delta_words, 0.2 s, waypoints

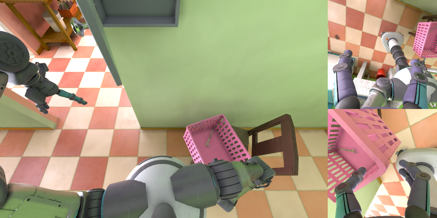R 306 899 -15, 16 93 33, -35 37 -86, 49, tips 0 -31 96, 8 30 97, -8 30 97. L -272 309 185, 0 100 0, 98 0 21, 83, tips 0 50 96, 8 -49 97, -8 -49 97. Camera 1591, 0 87 49, 100 0 0

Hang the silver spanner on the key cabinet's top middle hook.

R up 19 tipaway 0 open 1t500500500i500500500m500500500 L right 0
